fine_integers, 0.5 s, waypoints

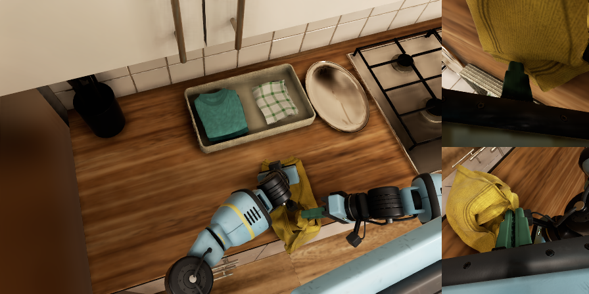R 472 -17 1020, 25 67 -70, 25 65 71, 2. L 646 -26 935, 49 -43 -76, 17 90 -40, 0. Base. Camera 325 279 1944, 40 -13 -91, -29 -96 1
47209,-1658,102047,4972,27355,11517,243,64633,-2554,93473,753,25320,-5985,0,0,0,0

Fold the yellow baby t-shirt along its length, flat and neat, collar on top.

47210,-1654,102055,4970,27345,11535,0,64635,-2552,93011,753,25321,-5982,0,26,1,0
